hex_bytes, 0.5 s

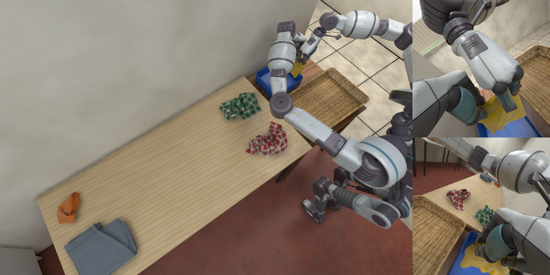R 554 1257 1117, 0 100 0, -83 0 -55, 0, tips 22 43 154, 31 63 155, 5 64 154. L 507 1253 1191, -1 100 0, -83 0 -55, 0, tips 22 -43 154, 30 -63 155, 6 -63 154. Base. Camera 1500, -3 90 43, 100 4 0

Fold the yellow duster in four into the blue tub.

7D17E7818800800800FFF8008008008008008008008008007D27E1817800800800FFF800800800800800800800800800800800800
